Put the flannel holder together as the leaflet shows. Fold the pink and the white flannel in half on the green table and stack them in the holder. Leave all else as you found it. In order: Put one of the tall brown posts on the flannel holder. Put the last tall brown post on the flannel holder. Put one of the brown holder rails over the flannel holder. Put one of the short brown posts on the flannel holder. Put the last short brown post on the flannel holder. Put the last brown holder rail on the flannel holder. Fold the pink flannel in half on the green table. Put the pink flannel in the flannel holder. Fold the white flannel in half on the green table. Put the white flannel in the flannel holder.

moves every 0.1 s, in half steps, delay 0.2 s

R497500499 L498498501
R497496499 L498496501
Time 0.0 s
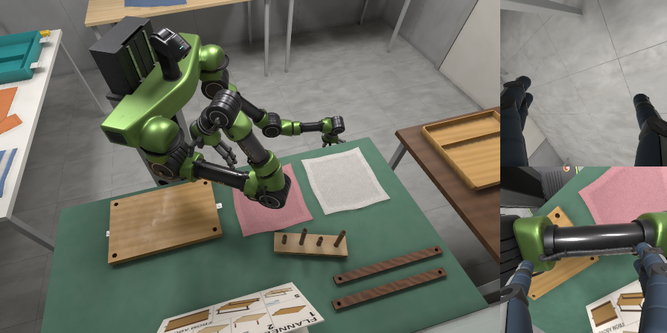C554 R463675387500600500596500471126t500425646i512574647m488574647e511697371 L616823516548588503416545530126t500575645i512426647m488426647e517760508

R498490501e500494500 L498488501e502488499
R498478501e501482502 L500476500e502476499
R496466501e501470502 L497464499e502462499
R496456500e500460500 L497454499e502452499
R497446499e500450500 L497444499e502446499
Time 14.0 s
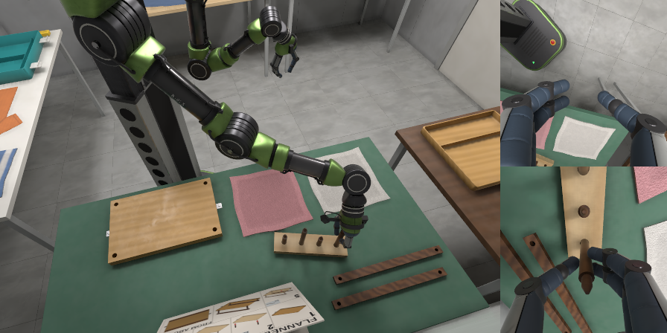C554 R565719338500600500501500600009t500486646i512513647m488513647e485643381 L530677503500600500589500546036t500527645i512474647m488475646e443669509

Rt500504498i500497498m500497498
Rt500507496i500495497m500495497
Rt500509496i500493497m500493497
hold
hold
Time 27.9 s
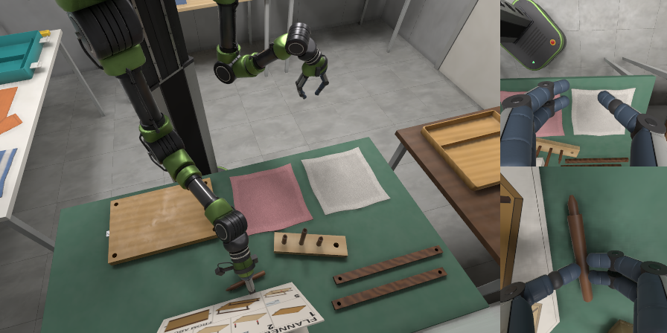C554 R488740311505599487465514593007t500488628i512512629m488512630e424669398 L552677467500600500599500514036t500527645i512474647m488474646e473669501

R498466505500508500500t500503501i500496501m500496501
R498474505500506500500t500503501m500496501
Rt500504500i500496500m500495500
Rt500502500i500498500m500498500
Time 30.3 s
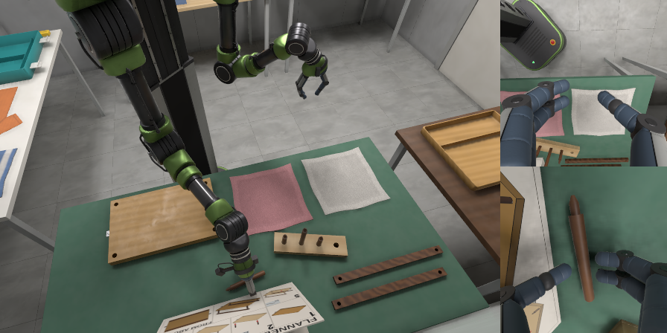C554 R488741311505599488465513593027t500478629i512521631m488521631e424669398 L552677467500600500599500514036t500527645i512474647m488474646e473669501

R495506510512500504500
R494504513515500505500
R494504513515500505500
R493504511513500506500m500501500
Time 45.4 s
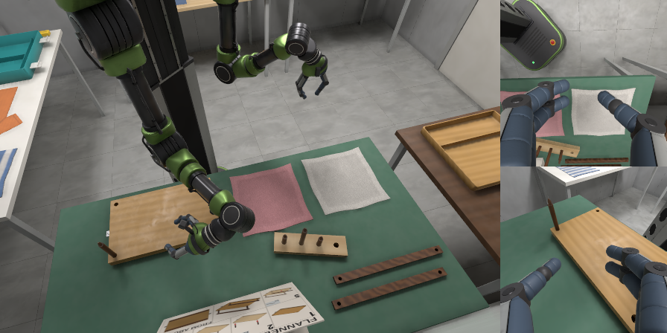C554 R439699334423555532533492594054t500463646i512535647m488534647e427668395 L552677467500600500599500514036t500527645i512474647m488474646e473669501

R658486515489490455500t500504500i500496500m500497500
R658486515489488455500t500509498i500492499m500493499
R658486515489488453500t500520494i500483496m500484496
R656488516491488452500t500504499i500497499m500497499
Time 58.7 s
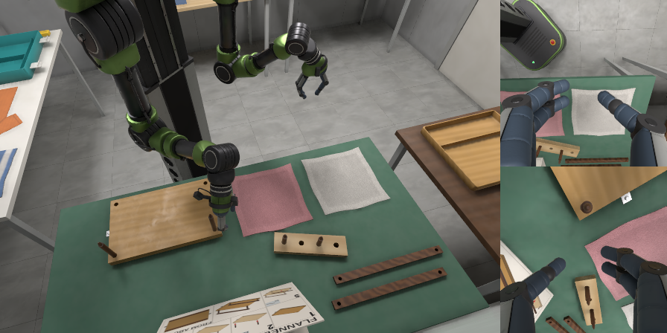C554 R477702348502600504514496599045t500468645i512530646m488530647e409669413 L552677467500600500599500514036t500527645i512474647m488474646e473669501

R596520472497486499500
R569514480497490499500
R539508490499494498500
hold
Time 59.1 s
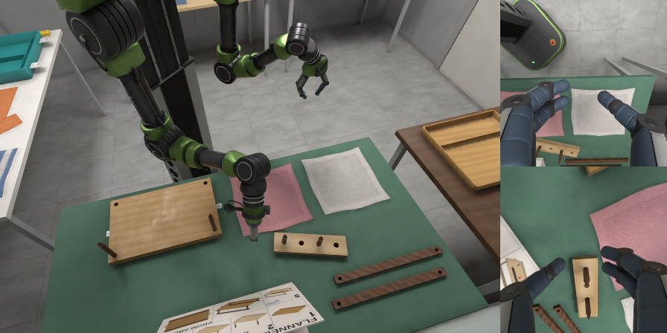C554 R498707342501600503503497600045t500468645i512530646m488530647e424669402 L552677467500600500599500514036t500527645i512474647m488474646e473669501

hold
hold
hold
B506503500
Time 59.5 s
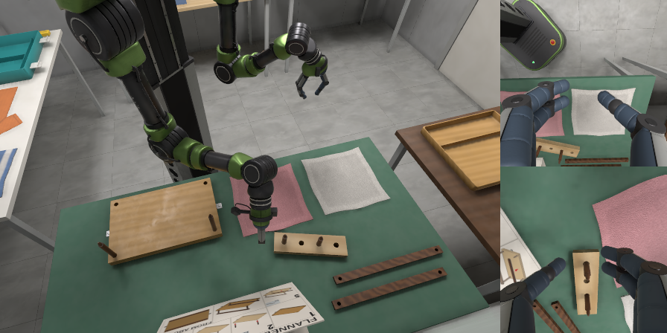C554 R501708341501600503502497600045t500468645i512530646m488530647e428669400 L552677467500600500599500514036t500527645i512474647m488474646e473669501

B516509501
B528516501
B538521501
B546525501
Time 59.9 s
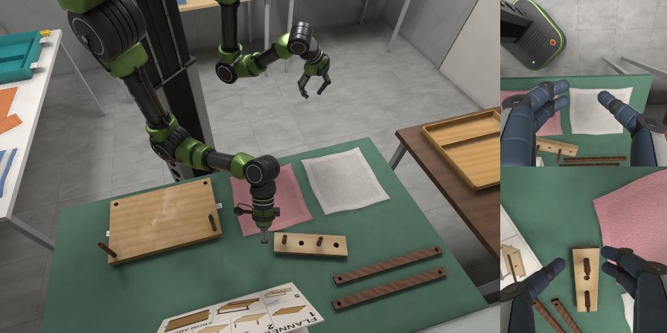C554 R505707340502600503501497600045t500468645i512530646m488530647e431669400 L556676467501600500599499514036t500527645i512474647m488474646e476669501

B551528502
B553530502
B553529502
B550528501
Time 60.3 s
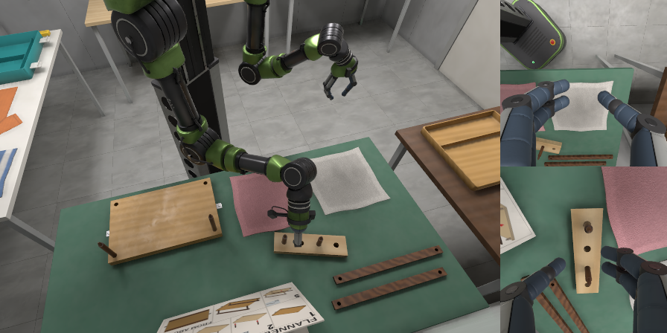C554 R531708338501600503501497600045t500468645i512530646m488530647e454669397 L581677464500600500599500514036t500527645i512474647m488474646e498669498

B545525501
B538521501
B529516501
B518510501
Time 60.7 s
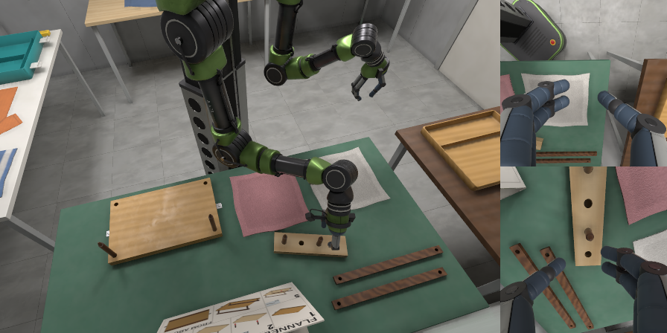C554 R556708335501600503501497600045t500468645i512530646m488530647e479669394 L606677462500600500599500515036t500527645i512474647m488474646e523669496

B507504500
hold
hold
hold
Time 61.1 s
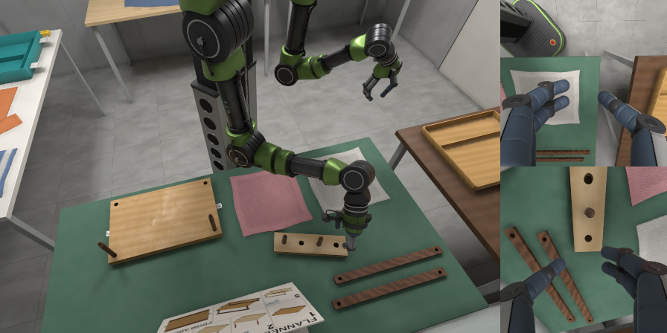C554 R564708335501600503501497600045t500468645i512530646m488530647e489669393 L614677461500600500599500515036t500527645i512474647m488474646e533669495

hold
hold
hold
hold
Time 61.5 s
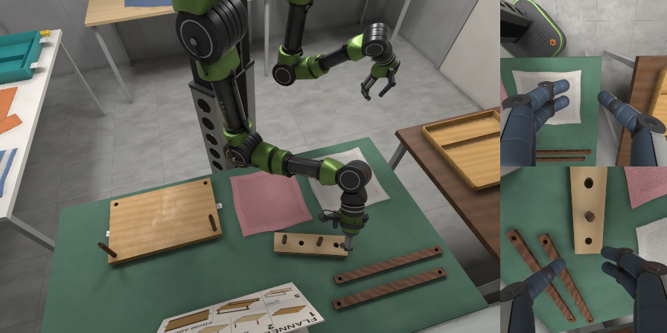C554 R562708334502600503501497600045t500468645i512530646m488530647e489669393 L612677461500600500599500515036t500527645i512474647m488474646e533669494

hold
hold
hold
hold
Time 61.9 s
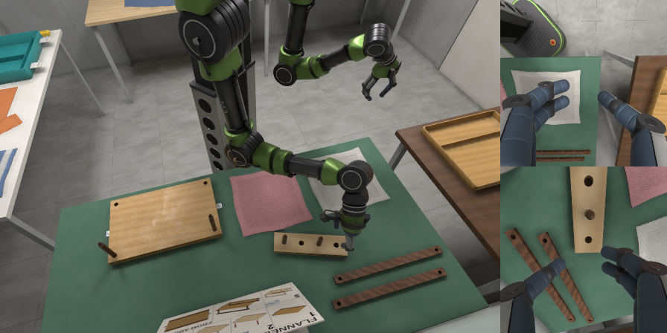C554 R563708334501600503501497600045t500468645i512530646m488530647e489669393 L613677461500600500599500515036t500527645i512474647m488474646e533669494

hold
R519502495500496500500
R545506489498492501500
R578512481498486501500
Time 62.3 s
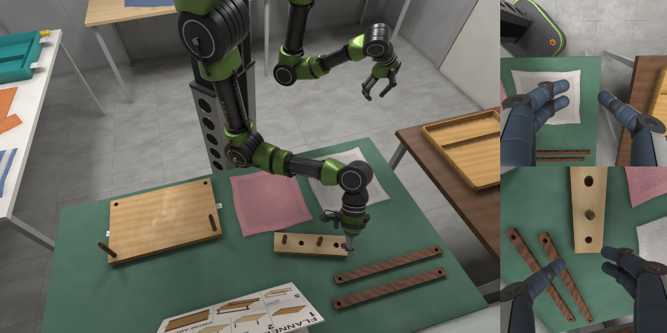C554 R563708334501600503500497600045t500468645i512530646m488530647e489669393 L613677461500600500599500515036t500527645i512474647m488474646e533669494

R605516473498482501500
R627520467498480501500
R638520463497478499500
R634518464496478500500
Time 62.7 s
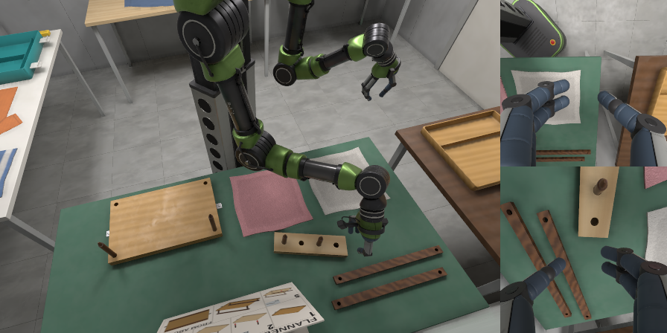C554 R577710330500600502492498600045t500468645i512530646m488530647e498667388 L613677461500600500599500515036t500527645i512474647m488474646e533669494

R623516469496480500500
R598512476497484499500
R570508482497488499500
R539504490499492498500
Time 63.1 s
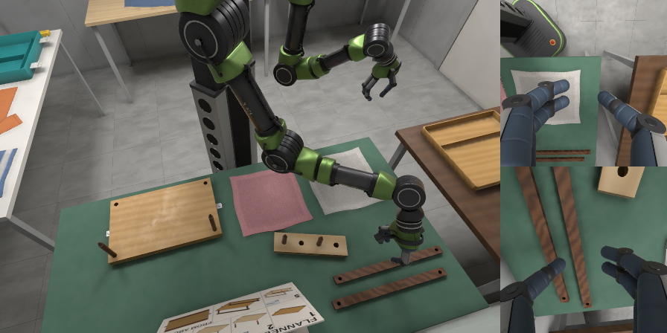C554 R600714324499600501479499598045t500468645i512530646m488531647e518659380 L613677461500600500599500515036t500527645i512474647m488474646e533669495

hold
hold
R498498501499500498500
hold
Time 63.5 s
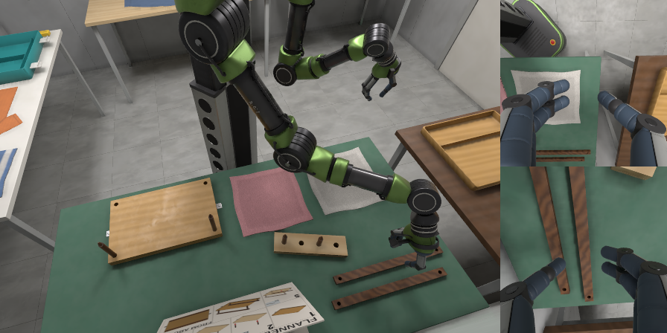C554 R608715322499600500475499597045t500468645i512530646m488531647e526654376 L613677461500600500599500515036t500527645i512474647m488474646e533669495

R498502501
R503524501
R508550503
R513576506
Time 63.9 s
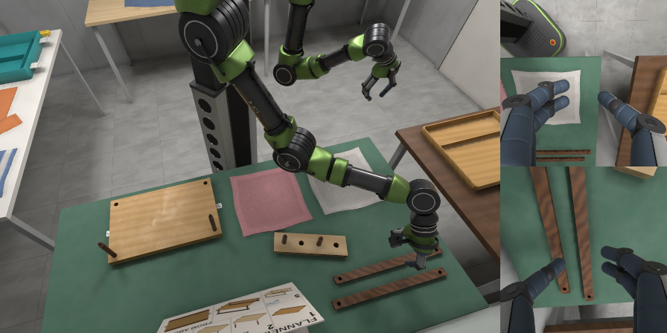C554 R608715322500600500475500597045t500468645i512530646m488531647e526654377 L613677461500600500599500515036t500527645i512474647m488474646e533669495

R515590507
R512586504
R506576504
R499558503
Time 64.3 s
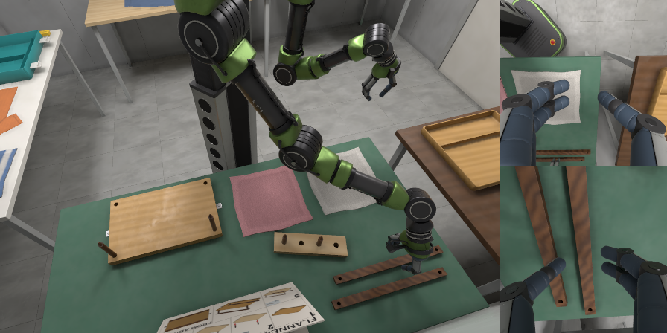C554 R610729323499600500475500597045t500468645i512530646m488531647e530651375 L613677461500600500599500515036t500527645i512474647m488474646e533669495

R497542503
R496524501
hold
hold
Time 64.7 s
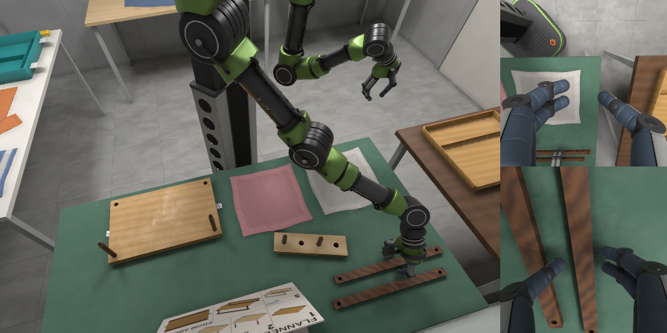C554 R611739323500600500475500597045t500468645i512530646m488531647e536645373 L613677461500600500599500515036t500527645i512474647m488474646e533669495

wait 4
R496498501500502500500
hold
hold
hold
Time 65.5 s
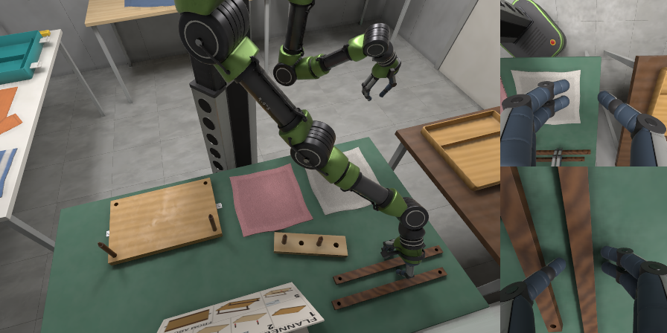C554 R611740323500600500475500597045t500468645i512530646m488530646e537644372 L613677461500600500599500515036t500527645i512474647m488474646e533669495

Rt500504500i500496500m500495500
hold
Rt500504500
Rt500504500i500496500m500495500
Rt500504500i500496500m500495500
Rt500504500
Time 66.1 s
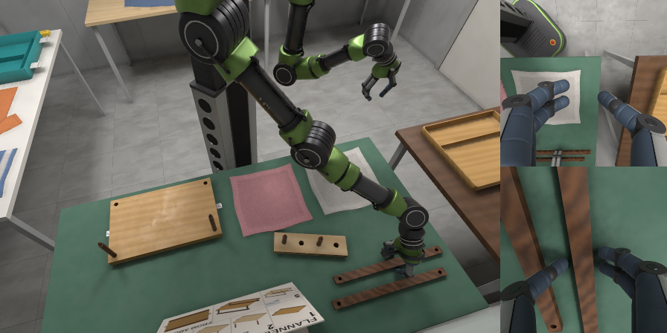C554 R611740323500600500476500597038t500472645i512527646m488526646e537644372 L613677461500600500599500515036t500527645i512474647m488474646e533669495

Rt500504500i500496500m500495500
Rt500504500i500496500m500495500
Rt500504500
Rt500504500i500496500m500495500
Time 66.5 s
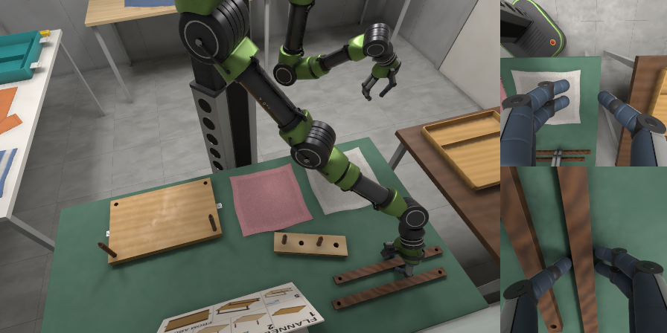C554 R611740323500600500476500597029t500476645i512523646m488522646e537644372 L613677461500600500599500515036t500527645i512474647m488474646e533669495

Rt500499500m500500499
Ri500496501m500500499
Rt500503499i500499500m500497499
Rt500509498i500497499m500493499
Rt500513496i500492497m500490498
Rt500513496i500491497m500489497
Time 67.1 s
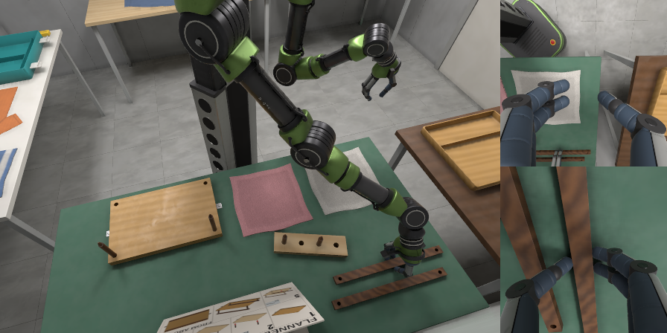C554 R611740323500600500476500597024t500478645i512519647m488519646e537644372 L613677461500600500599500515036t500527645i512474647m488474646e533669495

hold
Rt500512496i500491497m500489496
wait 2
R498476501
R498454501
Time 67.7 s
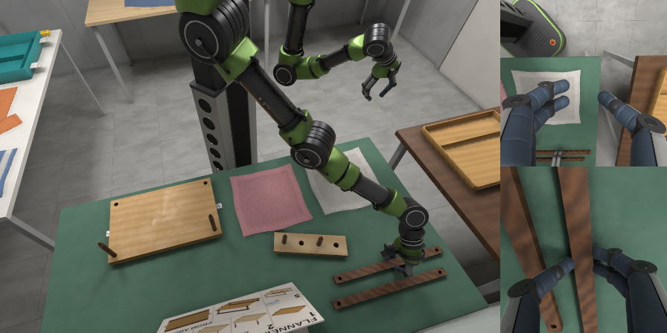C554 R611740323500600500476500597021t500480645i512518646m488518646e537644372 L613677461500600500599500515036t500527645i512474647m488474646e533669495

R494434507500498500500
R484424521500494500500
R469416544500484500500
R454412564500476500500
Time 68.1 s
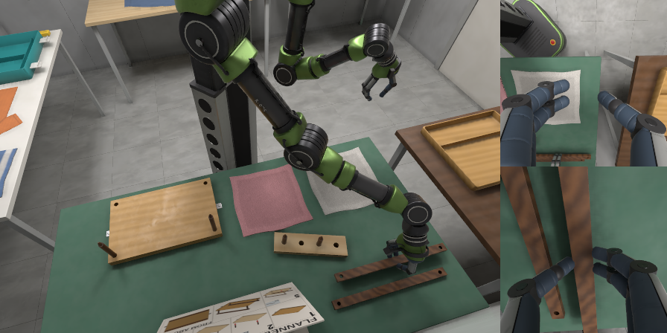C554 R610733323500600500475500597021t500480645i512518646m488518646e532648374 L613677461500600500599500515036t500527645i512474647m488474646e533669495

R439412581500472500500
R429414589500474500500
R428420587500478500500
R435428578501482502500
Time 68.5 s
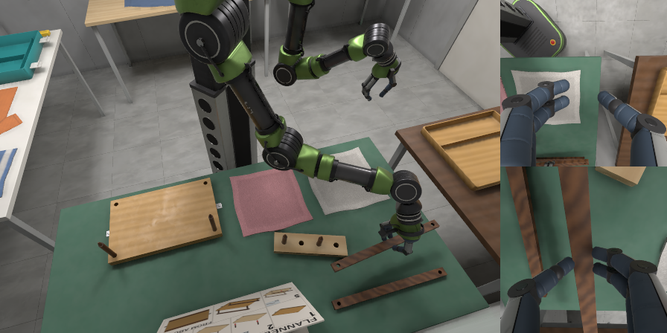C554 R603718335500600500462500593021t500480645i512518646m488518646e518659383 L613677461500600500599500515036t500527645i512474647m488474646e533669495

R448444560501486502500
R461460545501490502500
R478478526
R488490513
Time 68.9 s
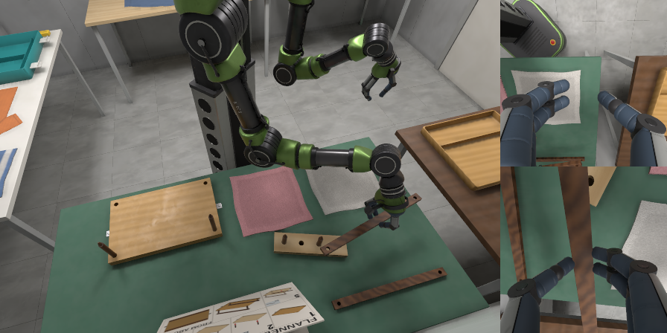C554 R592706347500600499453501588021t500480645i512518646m488518646e504666390 L613677461500600500599500515036t500527645i512474647m488474646e533669494

hold
hold
hold
B499498498
B495493494
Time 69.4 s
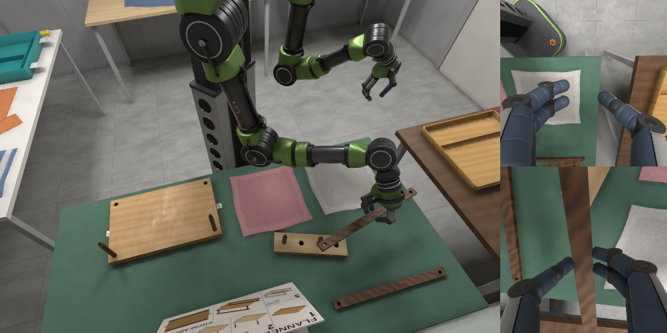C554 R590704350500600500451500587021t500480645i512518646m488518646e502666392 L613677461500600500599500515036t500527645i512474647m488474646e533669494

R497498499 B490484487
B485476480
B480469474
B475462468
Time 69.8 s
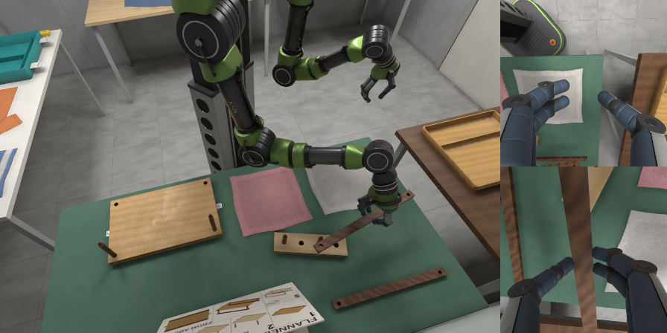C554 R586704347499600499453500588021t500480645i512518646m488518646e497666390 L610678458500600500599500513036t500527645i512474647m488474646e530669492

B472456463
B469452459
B466449456
B463446453
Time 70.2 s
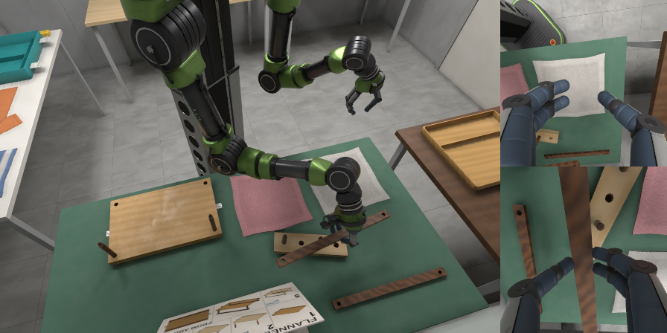C554 R556704331500600500462500592021t500480645i512518646m488518646e472666383 L591677439500600500600500503036t500527645i512474647m488474646e515669482

B462445452
B462444452
Rm500488496 B463445452
B465447454
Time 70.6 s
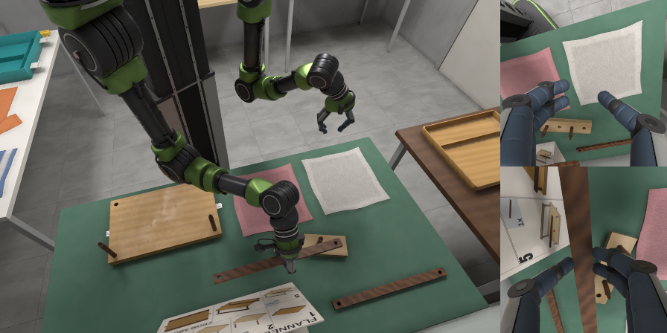C554 R511704315500600500475500597021t500480645i512518646m488518646e435666378 L561677417500600500599500489036t500527645i512474647m488474646e492669469

B467451457
B470455461
B474460466
B478466471
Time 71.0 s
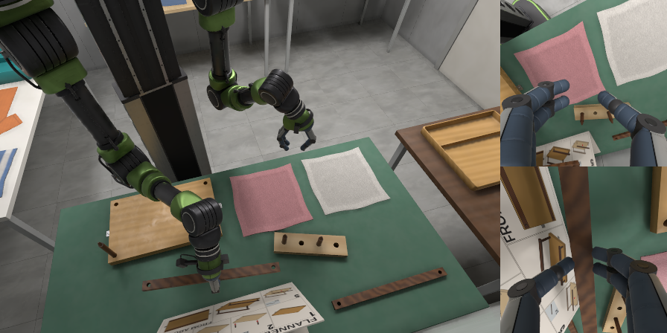C554 R463704304500600500489500599021t500480645i512518646m488518646e398666378 L527677398501600500597500475036t500527645i512474647m488474646e467669460

B483473477
B488481483
B493489490
hold
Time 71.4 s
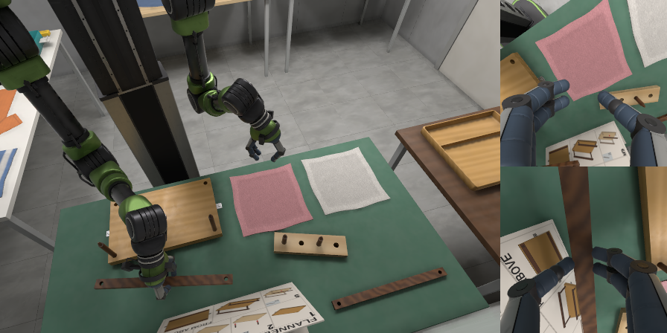C554 R432704302500600500498500600021t500480645i512518646m488518646e374666380 L504677389501600500594499466036t500527645i512474647m488474646e450669456

hold
hold
hold
hold
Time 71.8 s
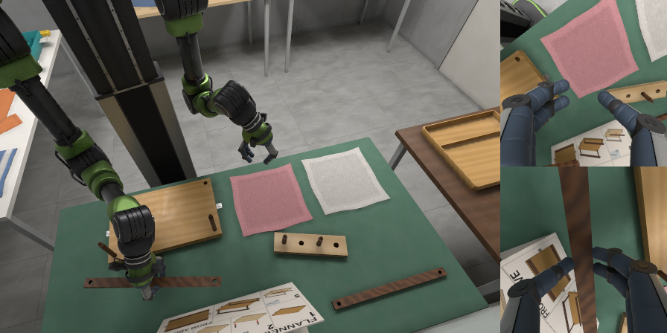C554 R427704301500600500500500600021t500480645i512518646m488518646e370666381 L501677388500600500594500465036t500527645i512474647m488474646e447669456

hold
hold
hold
hold
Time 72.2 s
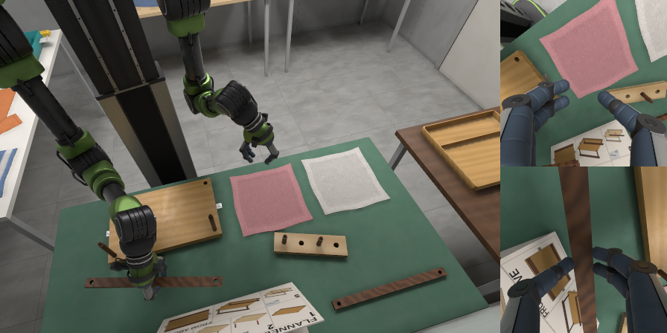C554 R427704301500600500500500600021t500480645i512518646m488518646e370666381 L501677388500600500594500465036t500527645i512474647m488474646e447669456

R497490520500496500500
R493480543500492500500
R486468576500488500500
R482458599500486500500
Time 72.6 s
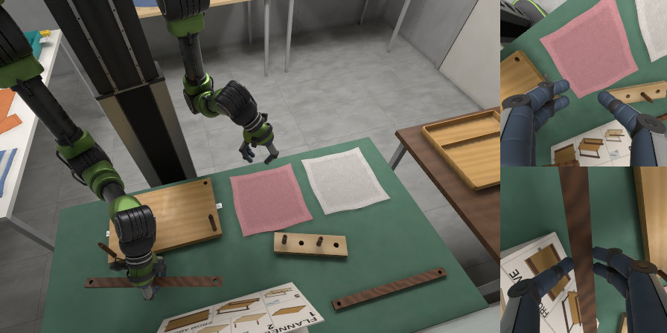C554 R427704302500600500500500600021t500480645i512518646m488518646e370667381 L501677388500600500594500465036t500527645i512474647m488474646e447669456

R480452617500480500500
R480454623500476500500
R480472612500474500500
R482492594502474499500
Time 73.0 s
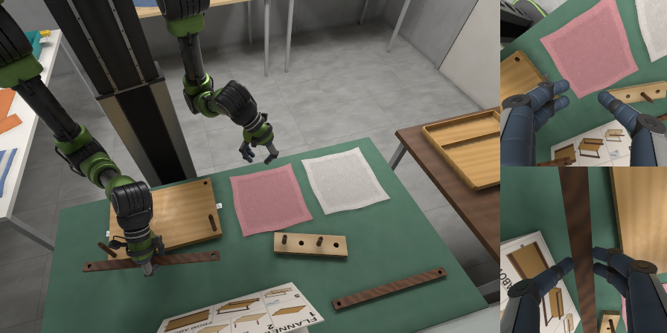C554 R425697317500600499491501600021t500480645i512518646m488518646e363669390 L501677388500600500594500465036t500527645i512474647m488474646e447669456

R485516563503482501500
R492530535503490501500
R497526514
R498514505
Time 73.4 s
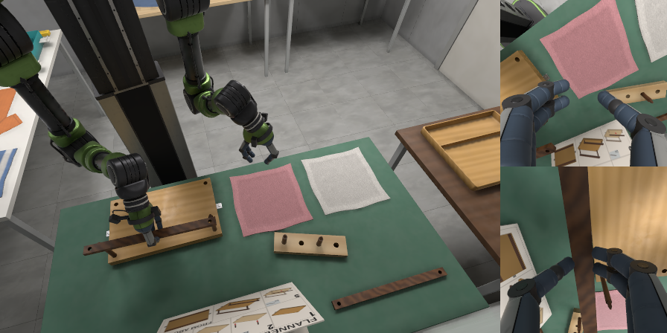C554 R422695334500600499477501597021t500480645i512518646m488518646e353670399 L501677388500600500594500465036t500527645i512474647m488474646e447669456

hold
hold
Ri500492497m500487495
R498500505
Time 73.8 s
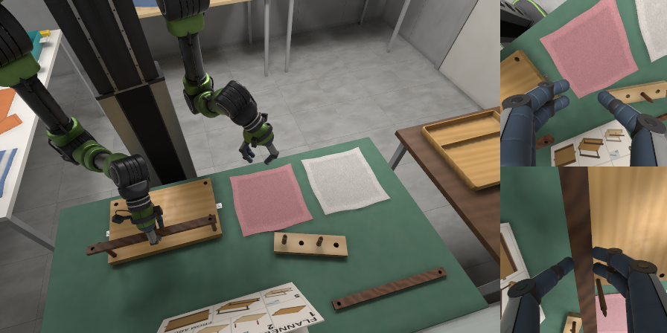C554 R422698336499600500475500597021t500480645i512518646m488518646e351670401 L501677388500600500594500465036t500527645i512474647m488474646e447669456

R494502519
R490506536
R487510544500498500500
R488512541
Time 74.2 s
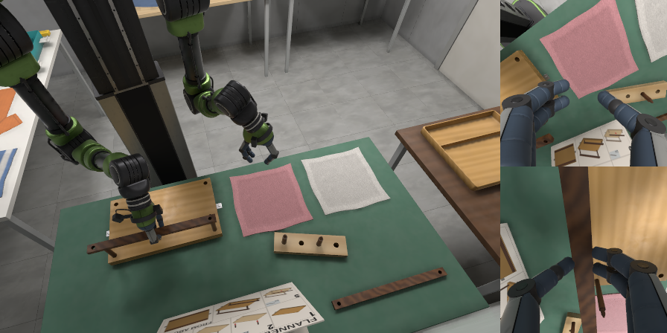C554 R421699338499600500475500597021t500480645i512518646m488518646e350670401 L501677388500600500594500465036t500527645i512474647m488474646e447669456

R490514530
R496516517
R498518507
R499518503
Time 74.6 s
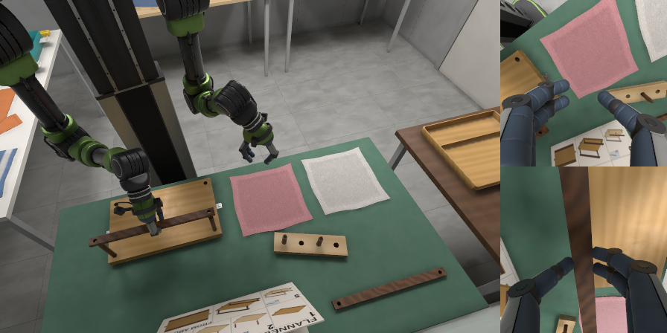C554 R419701344499600500474500597021t500480645i512518646m488518646e345669404 L501677388500600500594500465036t500527645i512474647m488474646e447669456

R498520501
R498520501
R499522503
R499524503
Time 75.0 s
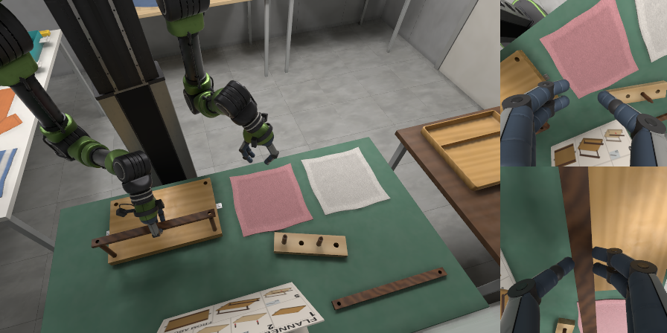C554 R419705344499600500474500597021t500480645i512518646m488518646e344669405 L501677388500600500594500465036t500527645i512474647m488474646e447669456

hold
hold
R498502501
hold
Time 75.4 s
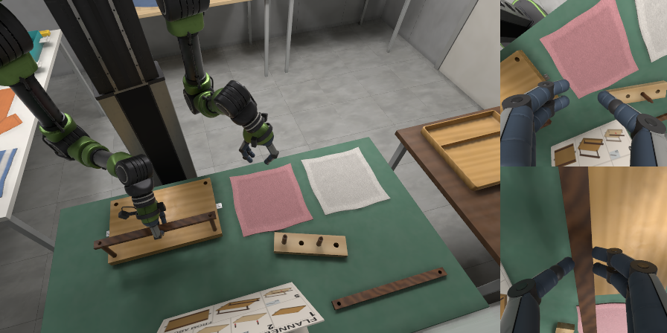C554 R419708344499600500474500597021t500480645i512518646m488518646e343669405 L501677388500600500594500465036t500527645i512474647m488474646e447669456

hold
Rt500509498i500495499m500490497
Rt500503499i500498500m500497499
Rt500499500i500501500m500501500
Rt500498500i500502500m500502500
Rt500497500i500503500m500503500
Rt500496500i500504500m500504500
Rt500491500i500510500m500510500
R499498503
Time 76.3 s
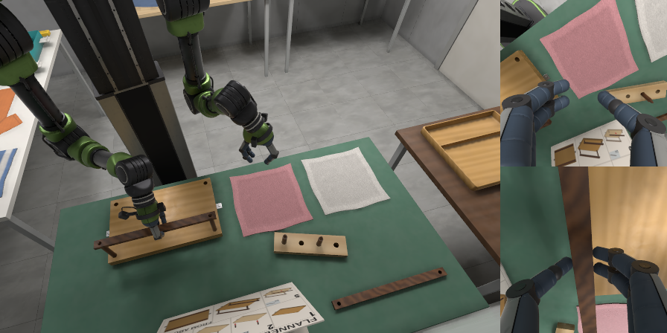C554 R419709344499600500474500597026t500477645i512520646m488520646e343669405 L501677388500600500594500465036t500527645i512474647m488474646e447669456

hold
Rm500504500
hold
hold
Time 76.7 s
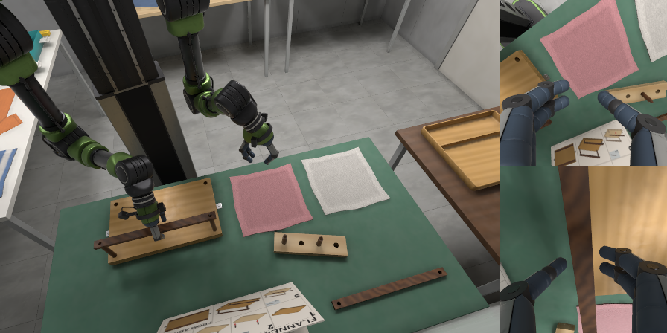C554 R419709344499600500474500597043t500469645i512529646m488529646e343669405 L501677388500600500594500465036t500527645i512474647m488474646e447669456

R498476501t500504500i500496500m500496500
R498450501i500497500m500497500
R500424500498506501500t500515496i500489498m500489498
R503414501500514500500t500504500i500497500m500498500
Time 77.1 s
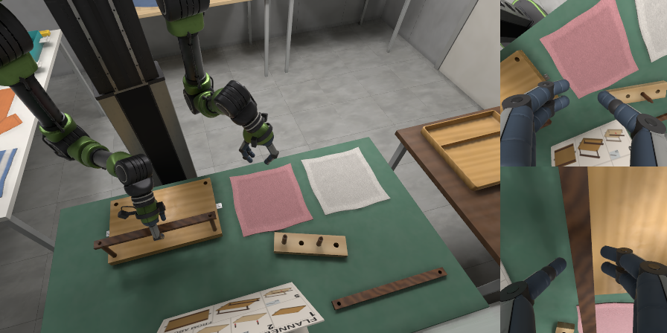C554 R419707344499600500474500597042t500470645i512529646m488529646e343669405 L501677388500600500594500465036t500527645i512474647m488474646e447669456

R504418500500518500500t500513496i500489497m500489497
R504430500500520500500t500494502i500503501m500503501
R503456501500514500500
R500478500
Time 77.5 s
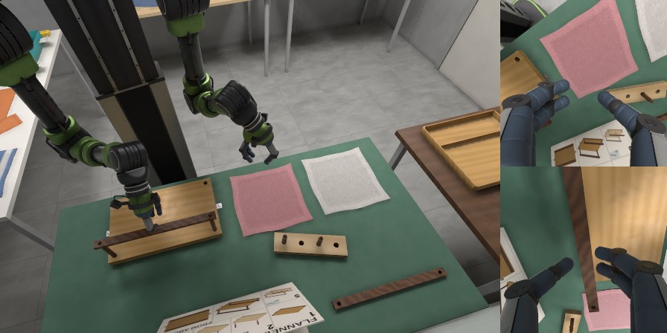C554 R420693344500600500482500598023t500480643i512521645m488521645e347669402 L501677388500600500594500465036t500527645i512474647m488474646e447669456

hold
hold
hold
hold
